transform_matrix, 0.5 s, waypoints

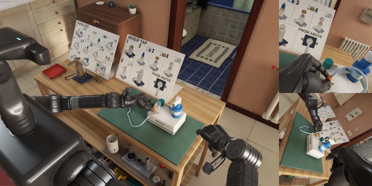R 433 -359 202, 34 11 -93, 40 88 26, 56, tips 15 -1 125, 16 95 126, 7 43 74, -10 40 66, -21 39 60. L 548 -35 104, 27 -79 -55, -94 -33 1, 2, tips 14 -35 125, 16 -59 125, 6 -45 63, -10 -43 56, -22 -41 51. Base. Camera -95 -452 883, 59 46 -66, 61 -79 -1
right matrix: -0.851 0.397 0.345 0.433 0.457 0.882 0.115 -0.359 -0.258 0.255 -0.932 0.202; gripper: 0.056; thumb: 0.015 -0.001 0.125; index: 0.016 0.095 0.126; middle: 0.007 0.043 0.074; ring: -0.010 0.040 0.066; little: -0.021 0.039 0.060
left matrix: 0.190 -0.943 0.274 0.548 -0.516 -0.333 -0.789 -0.035 0.835 0.008 -0.550 0.104; gripper: 0.002; thumb: 0.014 -0.035 0.125; index: 0.016 -0.059 0.125; middle: 0.006 -0.045 0.063; ring: -0.010 -0.043 0.056; little: -0.022 -0.041 0.051
base: 0.000 0.000 0.000

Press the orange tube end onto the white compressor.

right matrix: -0.851 0.397 0.344 0.433 0.458 0.882 0.115 -0.359 -0.258 0.255 -0.932 0.203; thumb: 0.015 -0.001 0.124; middle: 0.007 0.044 0.074
left matrix: 0.152 -0.943 0.297 0.545 -0.518 -0.332 -0.788 -0.035 0.842 -0.034 -0.539 0.094; gripper: 0.000; thumb: 0.015 -0.054 0.118; index: 0.019 -0.041 0.118; little: -0.021 -0.042 0.051
